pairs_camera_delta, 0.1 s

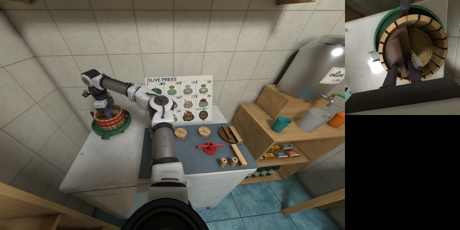R -361 0 670, 1 74 67, -10 -66 74, 28. Base. Head -8 41. Camera 548, 0 -76 -65

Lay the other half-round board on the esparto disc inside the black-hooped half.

position x=+5 y=-22 z=-19 rotation rx=+0.0 ry=+0.8 rz=+0.7 grip=+6
